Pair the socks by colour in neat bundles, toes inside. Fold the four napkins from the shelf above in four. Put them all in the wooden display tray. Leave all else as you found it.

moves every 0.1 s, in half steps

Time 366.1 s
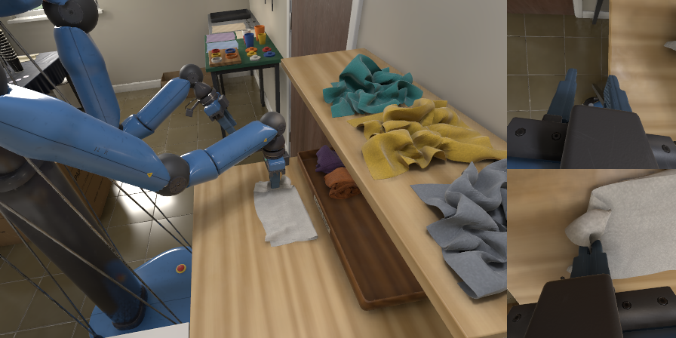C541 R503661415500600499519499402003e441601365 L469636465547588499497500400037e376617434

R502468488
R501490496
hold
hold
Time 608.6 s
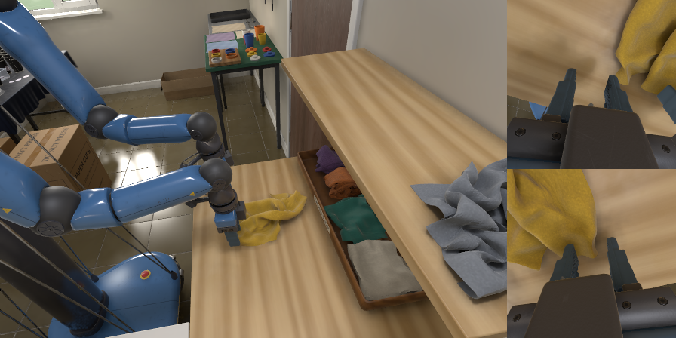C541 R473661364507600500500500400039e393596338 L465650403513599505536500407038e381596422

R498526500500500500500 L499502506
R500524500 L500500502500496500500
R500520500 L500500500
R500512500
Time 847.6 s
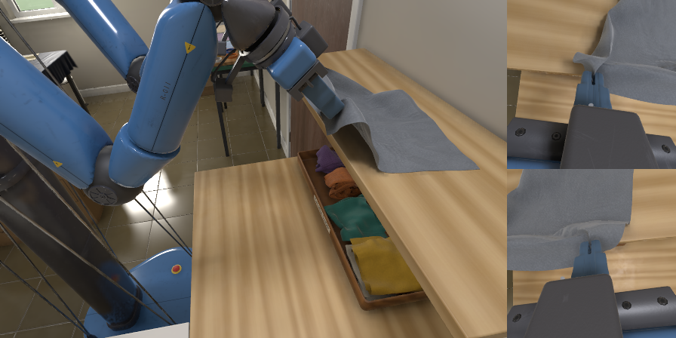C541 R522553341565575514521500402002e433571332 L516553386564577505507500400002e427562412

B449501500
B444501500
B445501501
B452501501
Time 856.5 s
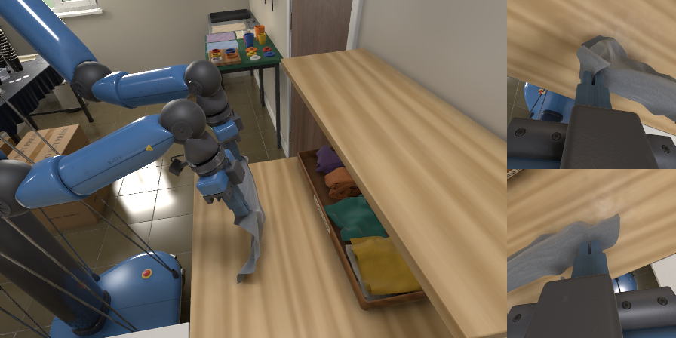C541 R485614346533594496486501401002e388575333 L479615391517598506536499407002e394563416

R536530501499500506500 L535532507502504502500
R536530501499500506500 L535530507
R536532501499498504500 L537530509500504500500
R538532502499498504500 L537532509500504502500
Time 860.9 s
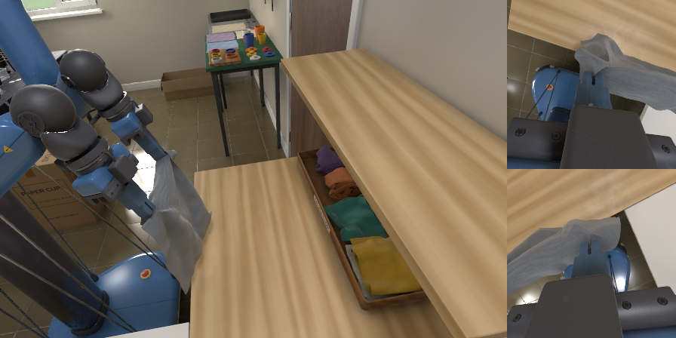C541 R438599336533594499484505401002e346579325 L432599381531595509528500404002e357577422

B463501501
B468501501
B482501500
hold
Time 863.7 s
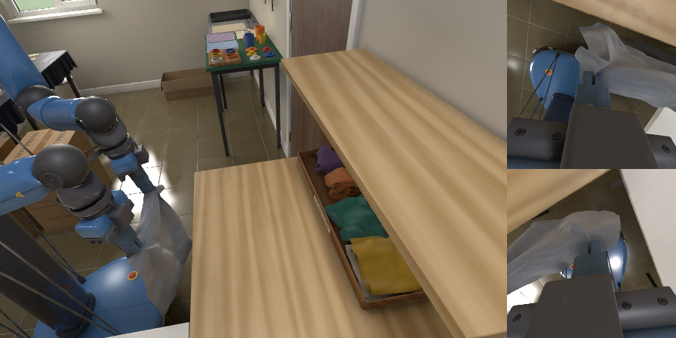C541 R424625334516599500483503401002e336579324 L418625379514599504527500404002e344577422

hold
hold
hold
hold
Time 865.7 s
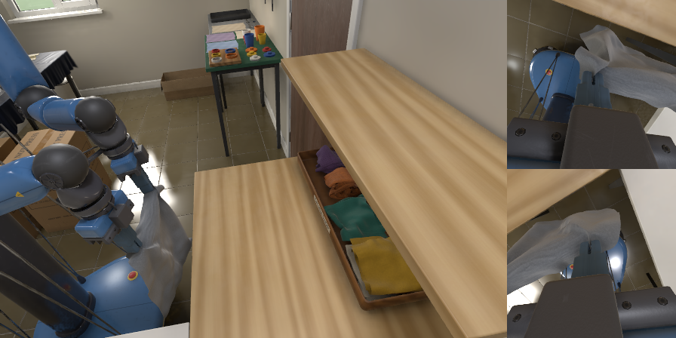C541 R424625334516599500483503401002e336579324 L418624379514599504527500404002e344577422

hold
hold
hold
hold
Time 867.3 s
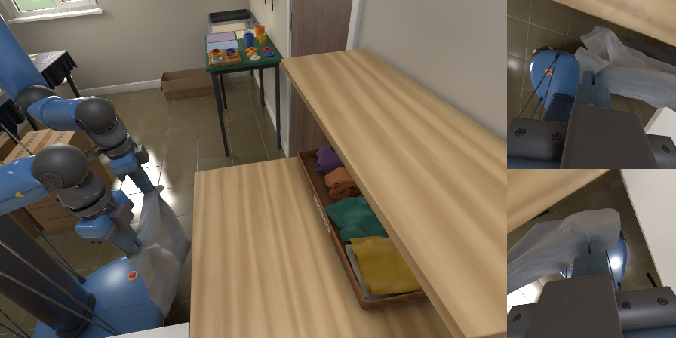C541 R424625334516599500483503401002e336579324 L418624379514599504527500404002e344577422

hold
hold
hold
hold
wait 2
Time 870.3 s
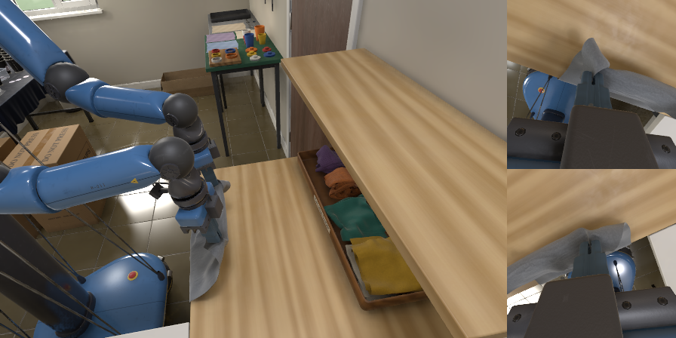C541 R467630342515599500483502401002e378573330 L461630387513599504534500406002e378562413

R530494502 L529496510
R530494502 L527496510
R530494500498500498500 L529496510
R530494500 L529496510
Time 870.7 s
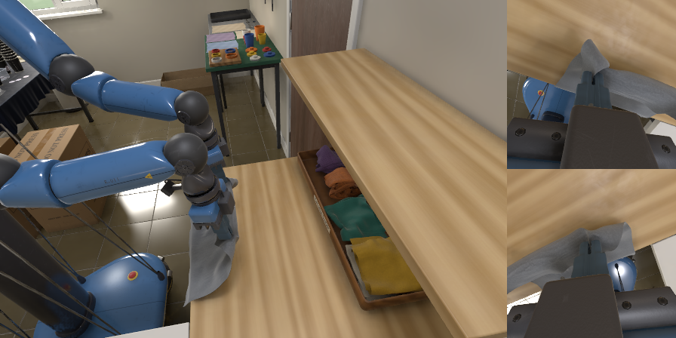C541 R473629343516599500484502401002e384570331 L467629388513599505534500406002e384558412

R530494500 L529494510
R530494502498500498500 L529494510
R530494502 L529496510
R528496500 L525496510
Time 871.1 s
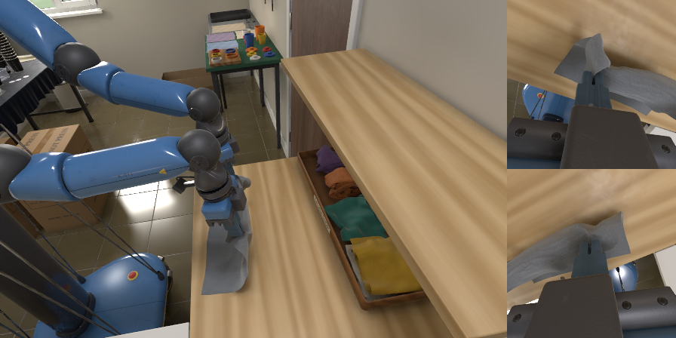C541 R479628344517599500485502401002e390567332 L473629389513599505534500406002e391551411

R518496499 L515496508
hold
L501498504
hold
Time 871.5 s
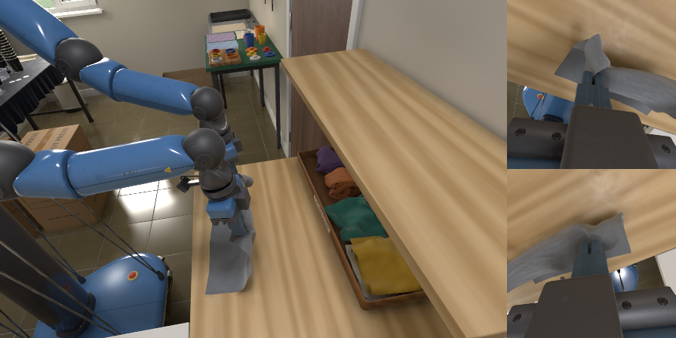C541 R481628345517599500485502401002e392565333 L474628390513599505534500406002e393549411

hold
hold
hold
hold
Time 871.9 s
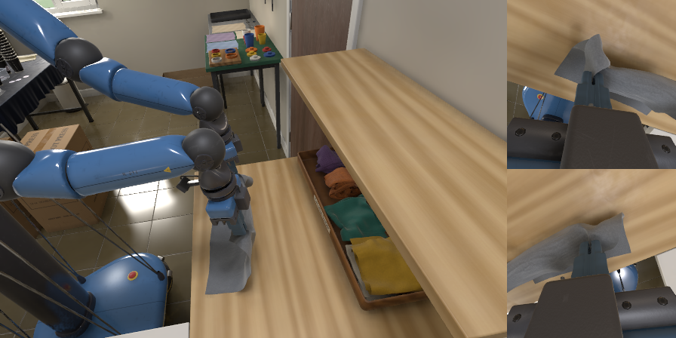C541 R481628345517599500485502401002e392565333 L474628390513599505534500406002e393549411

L499498504
R501500494 L499502504
R501514494e500518500 L499516504e498518500
R503532494e500536500 L499532504e498538500
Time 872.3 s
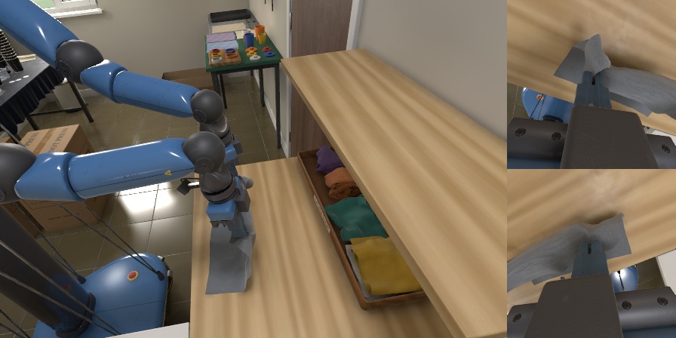C541 R480631344517599500485502401002e392567333 L474631390513599505534500406002e393550411

R503542494e500544500 L499542504e498546500
R505538495e500542500 L502540502e500542500
R503530494e500536500 L501532504e500536500
R501514494e500520500 L501516504e500520500
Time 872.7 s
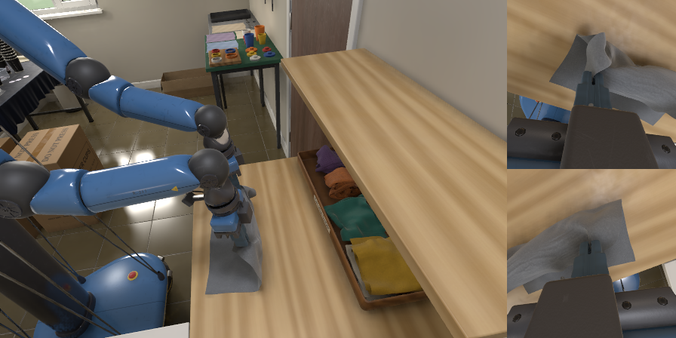C541 R481639344517599500485502401002e392576333 L474640390513599505534500406002e393560411

L499502504
hold
hold
hold
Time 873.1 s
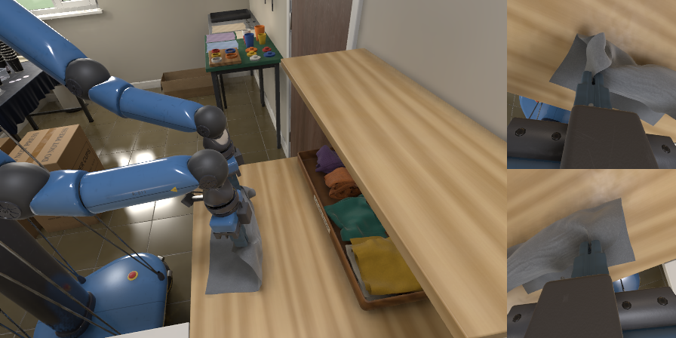C541 R480639344517599500485502401002e392577333 L474639390513599505534500406002e393560411

R499504494496500501500 L499504504502502500500
R493510493493498505500 L495512505502506502500
R485518494495498505500 L487520504499506504500
R477526493497498504500 L482526501
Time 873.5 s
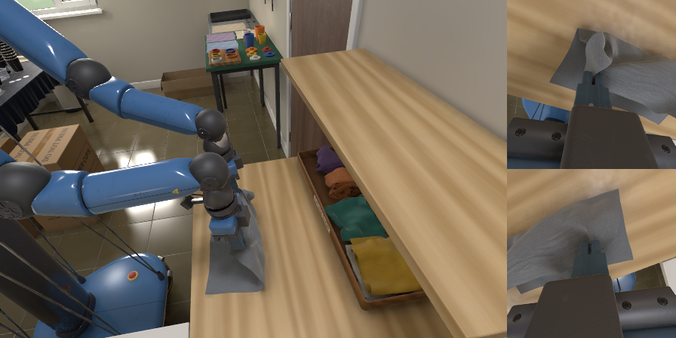C541 R478643344513599498487500401002e392577333 L472643390511599503530500405002e393560411

R471530492498496502500 L476530501502502502500
R471530492498496502500 L474530500
R471528492500496502500 L476528501502502502500
R473524492500496502500 L476526499
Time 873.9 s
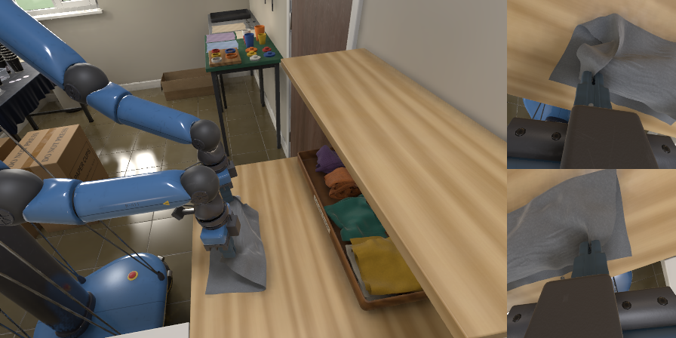C541 R471649343512599499491500400002e387580332 L467649389510599503529500404002e391563411

R475524492500494502500 L476526499500500502500
R475524492499494504500 L476524501499500504500
R475522494497496504500 L476522499499502504500
R477520495498496502500 L478522499
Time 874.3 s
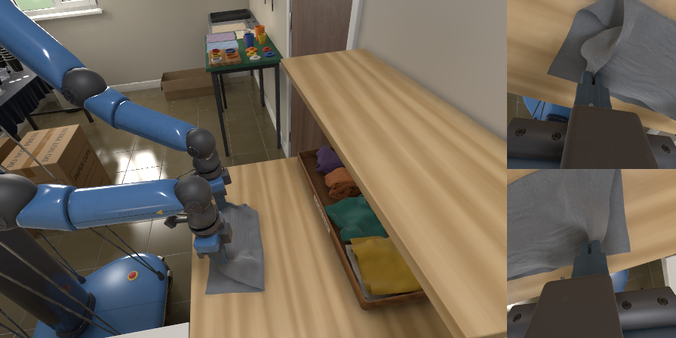C541 R466655343510600499495499400002e383582331 L462655388507600502528500404002e388566411

R487512494 L486514500
R497504495 L496504501502500500500
hold
hold
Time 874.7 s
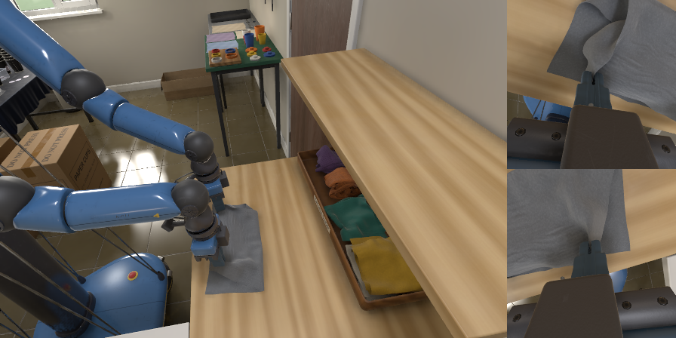C541 R464656342510600499496499400002e381582331 L460656388507600502528500404002e387566411

hold
R510484501 L509482505502492498500
R519472507500502498500 L519468509502482498500
R523468507498504498500 L521464511503478496500
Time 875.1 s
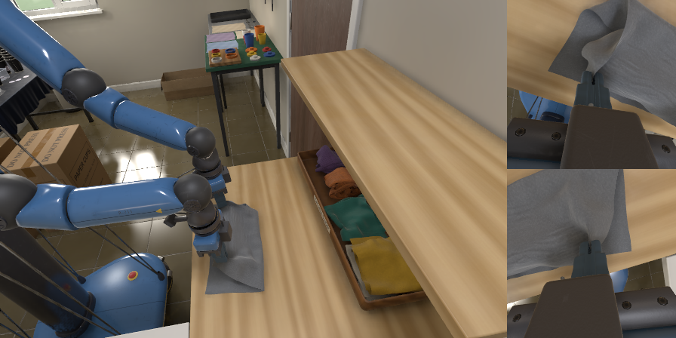C541 R467653344510599499495500400002e383582332 L463652389508600503536500407002e388566411

R523470507 L523464511503478496500
R523468509500504498500 L521466511502478498500
R523468509500504498500 L523464511503478496500
R523468507498504498500 L524466514503480496500
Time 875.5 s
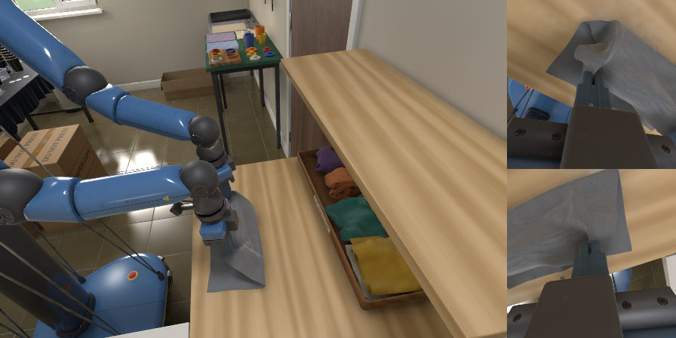C541 R472646346511599499493500400002e386580333 L468645391509599506551500414002e389565412

R523468507498504498500 L526464514503482496500
R525468508499504496500 L528464514503482496500
R525468508 L528464514504480499500
R525468508498504498500 L528466516504480499500
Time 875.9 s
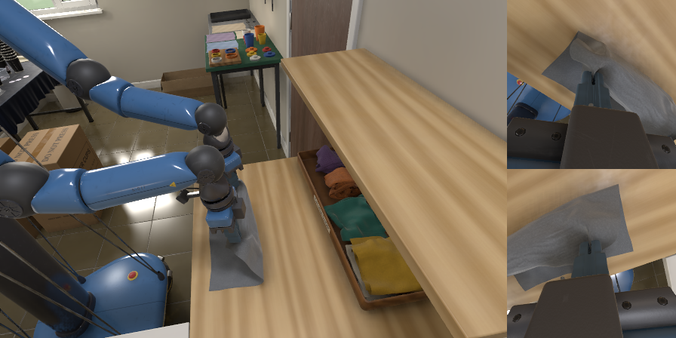C541 R477639349513599499491500400002e390578334 L473637393510599508562500422002e393561412

R523470505498504498500 L526468514503482496500
R514480502 L517478511502488498500
hold
hold
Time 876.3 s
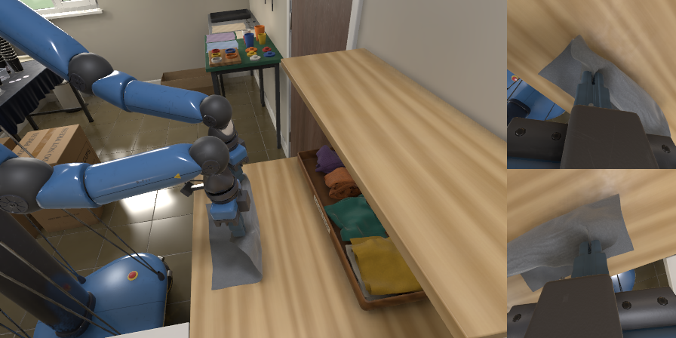C541 R479636350514599498490500401002e392576335 L476634394510599509567500426002e396557411

R501498494
hold
R501504494498502500500 L499504504
R497514495 L492518503
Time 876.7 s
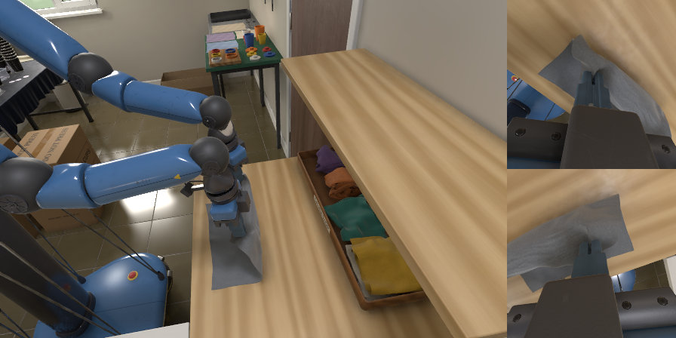C541 R479637350514599498489500401002e392576335 L476635394510599509567500426002e396557411

R495522495498504502500 L484528502500500500500
R495524493 L480532501500500502500
R491524495498504502500 L480532501
R483526493500502502500 L474532500
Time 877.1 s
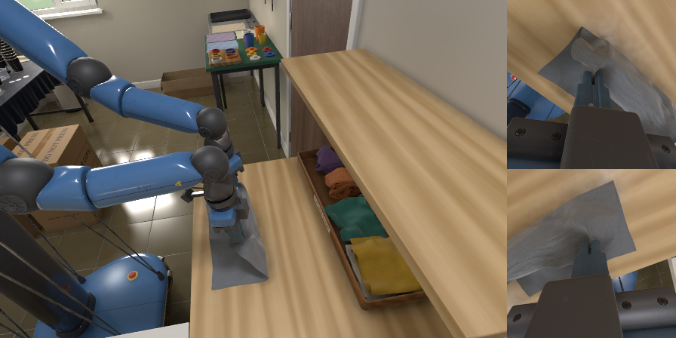C541 R477643350512599498487500401002e392576335 L471643393509599508567500426002e394560412

R477528493 L470532500500502502500
R475528492498500502500 L470530500
R477526493 L470528498500502502500
R479522493500500502500 L470526498500506502500
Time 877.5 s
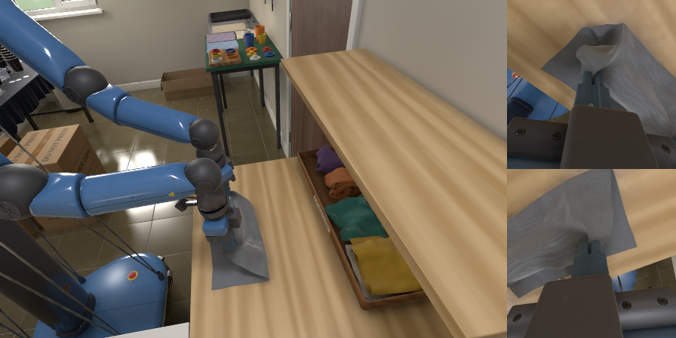C541 R472649349511599498488499401002e388579334 L465649393507599507566500425002e389565412

R479520493 L474522496500508502500
R479522491 L472522496500508502500
R479520491498500502500 L472522496500506502500
R479520493 L472522496500506502500
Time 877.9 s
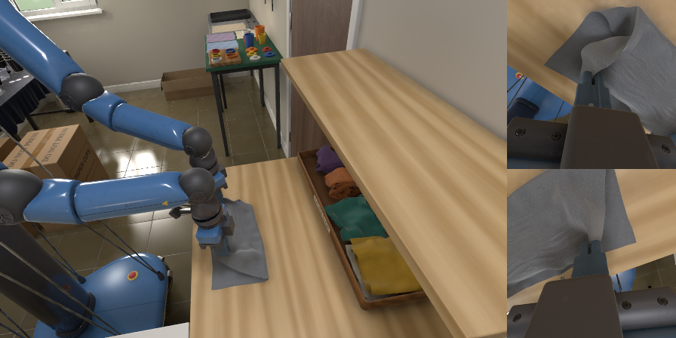C541 R467654348509600498489499401002e385581333 L459654391506600505561500421002e384569413

R483516493 L478518497500506502500
R492508497500500500500 L488508500
R498500498 L496502501
hold
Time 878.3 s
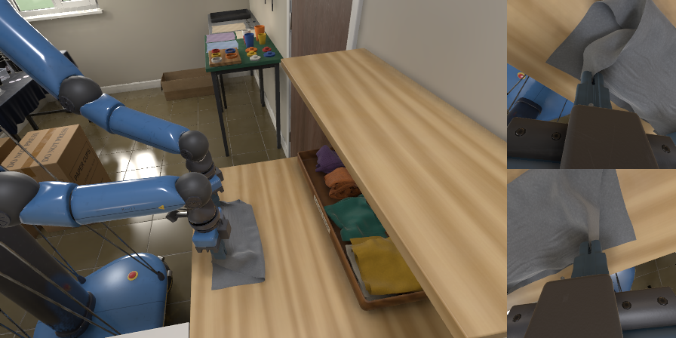C541 R465656347509600498489500401002e383582333 L456656391506600505559500420002e382571413

hold
R501504494496496499500 L498504502500506500500
R499508490494492501500 L494512501500512502500
R500510488492492501500 L492516503500514502500
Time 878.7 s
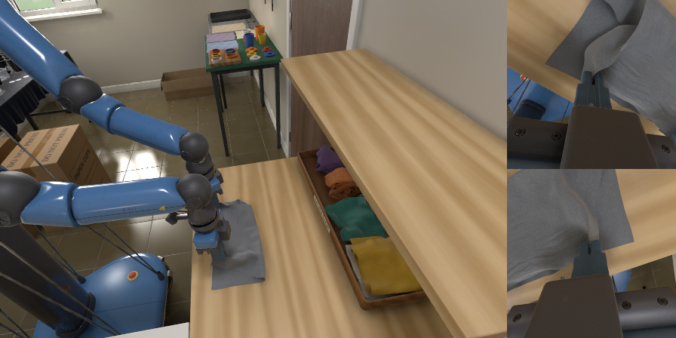C541 R465657346509600496493497400002e383581333 L456658390505600504555500416002e382571413

R500510488492492501500 L494514501500514502500
R499514494496492501500 L492516501502516502500
R496518499498494502500 L492518499502518500500
R495520503498494502500 L492518499502518500500
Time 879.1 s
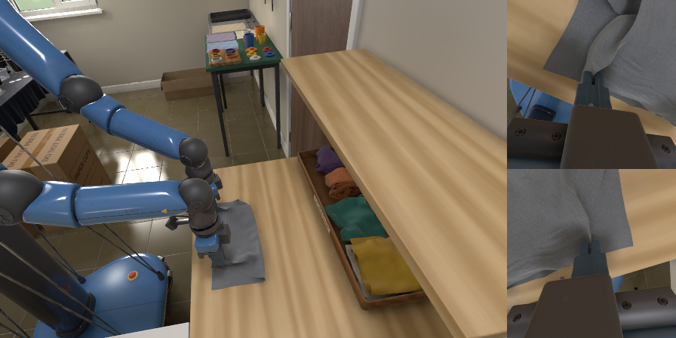C541 R464661346507600494499495400002e384581334 L454662390505600503544500410002e383570413

R495518507498494502500 L492516499500518500500
R497514506502492502500 L494514499500520498500
R497510504506490501500 L496514501500520498500
R497510504508492501500 L495512503500520500500
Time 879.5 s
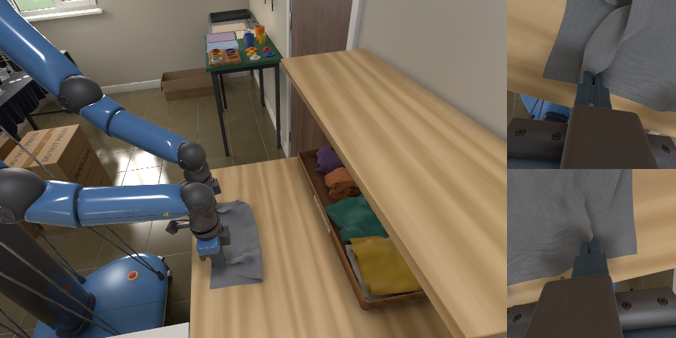C541 R463665347506600497505497400002e385580334 L453665390506600502530500405002e382571413

R497512504506492501500 L495510503502520500500
R500510498 L497510504500512500500
R499508492502498500510 L499510504500504500506
R499506492500500500507 L499506506500500500500
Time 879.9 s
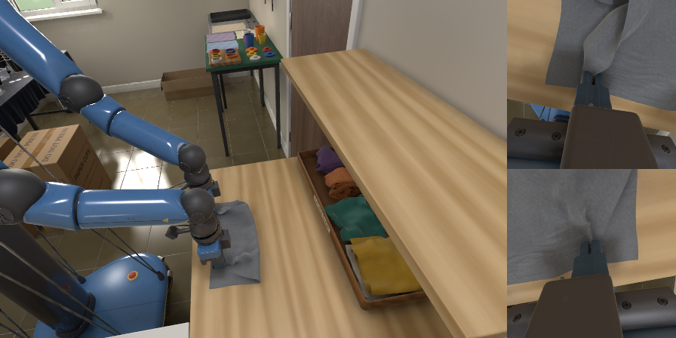C541 R463666346506600500508499400002e385580333 L452667391506600502523501403003e383570413

R499504490500500500512 L499502506500500500511
R499504490 L499502508
R501504490500500502512 L499500508500500500507
R501500492 L499500508
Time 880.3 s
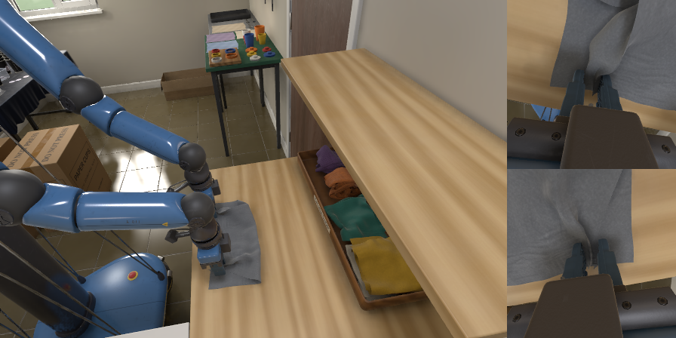C541 R463667344506600500508499400021e386580332 L452667392505600502523500403020e382571414

R501498492500500500509 L497502508500500500506
R501498492 L497502508
R501498494 L497500508500500500507
R501500496 L497500508
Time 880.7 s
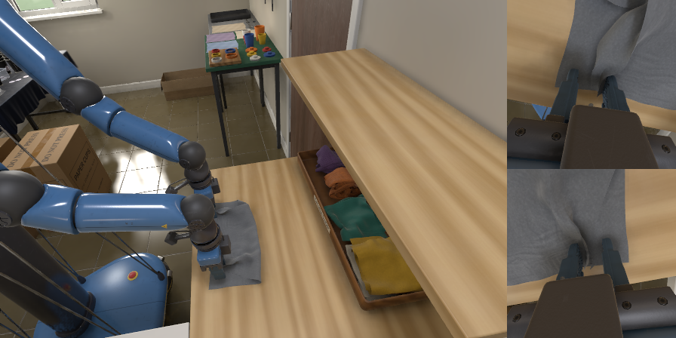C541 R463667343506600500508499400028e386580332 L452667394505600501522500403033e381572415

L499502508500500500507
L499502508
L497500508
hold
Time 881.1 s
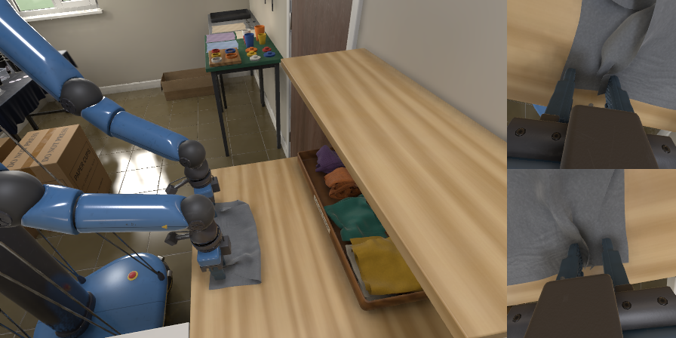C541 R463667343506600500508499400028e386580332 L451667396505600501522500403040e380573416

hold
hold
hold
R500482500 L500486500
R500466500500500500503 L500472500
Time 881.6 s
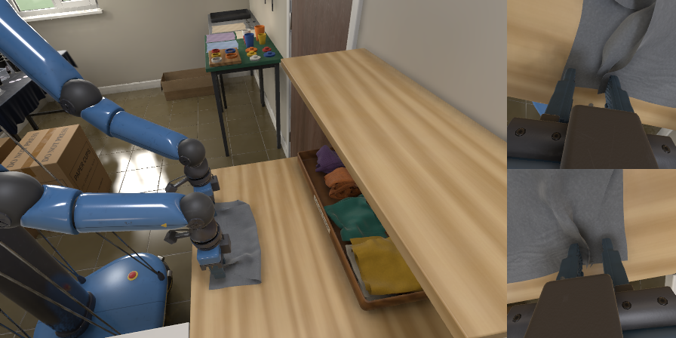C541 R464664343506600500508499400028e385581332 L451665396505600501522500403040e379574417

R498460500 L500466500
R500460498500500500507 L500466502
R511468494500498502500 L509468509503502496500
R524476487499496504511 L516472516503506494503
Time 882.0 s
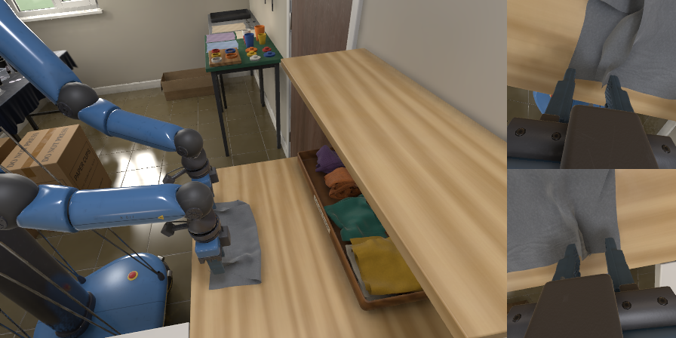C541 R465657342505600500509499400039e384581331 L452658397507600502521501402040e375577418

R530478486499496504500 L519472519501508494500
R530478486499496504505 L519472519501508492500
R531476484499496504500 L517472519501506492500
R526476486499496504500 L516474518501506494500
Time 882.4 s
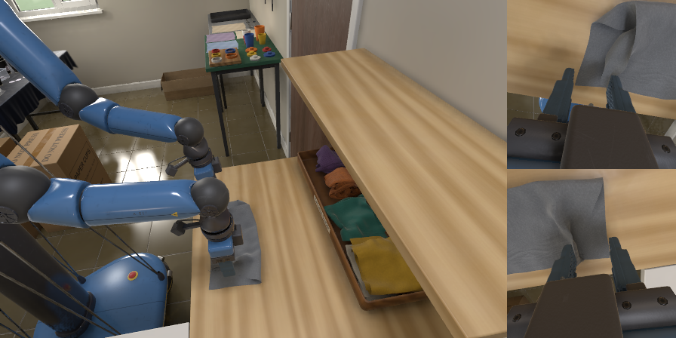C541 R472652338502600500512499401044e392577331 L457652401513599502516500401043e373578420

R513486492 L508482511501504496500
R505496497500498502500
hold
hold
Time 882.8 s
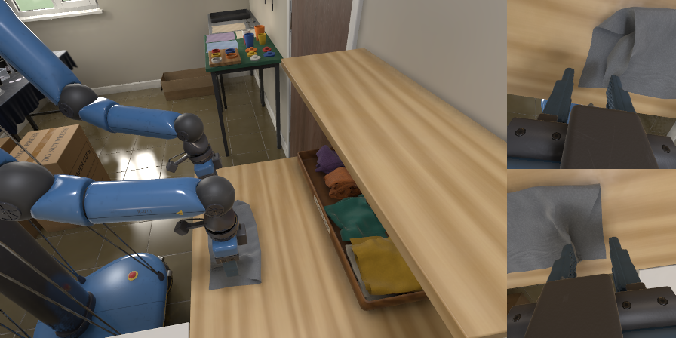C541 R473651338501600500514499401044e395575330 L457651402514599502515500401043e373578421

hold
hold
R477504505500500498497 L487506490499500504497
R454510510501500496493 L475510480499500508500
R446514510 L469512475499500508500
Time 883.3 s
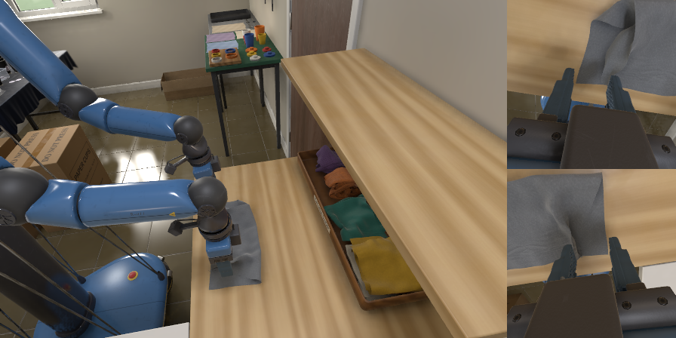C541 R468652339502600500513499401044e389579330 L455652400511599502515500401043e372579420

R448512511500500498490 L469512477499500508491
R450512511501500496500 L469514477499500510500
R452514509 L473512478499500508500
R471510506 L486506488499500506500
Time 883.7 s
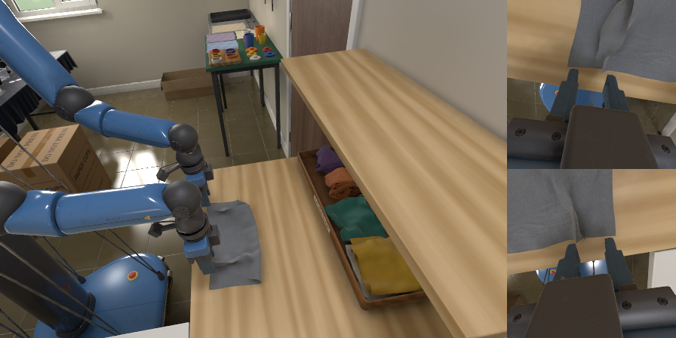C541 R458654341504600500513499401034e376585330 L449655395505600501514500401034e371579418

L494502497
L500500500500500500500
hold
hold
